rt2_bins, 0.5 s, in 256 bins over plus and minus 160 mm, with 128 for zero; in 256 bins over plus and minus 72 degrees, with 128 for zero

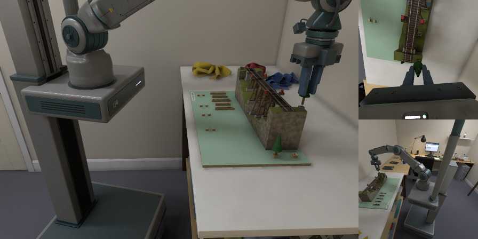R 734 -59 196, 0 0 -100, 86 51 0, 20. Base. Camera 548 -745 440, -21 86 -47, 97 23 0

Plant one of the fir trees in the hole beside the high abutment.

0 128 129 116 128 128 128 222 128 128 128
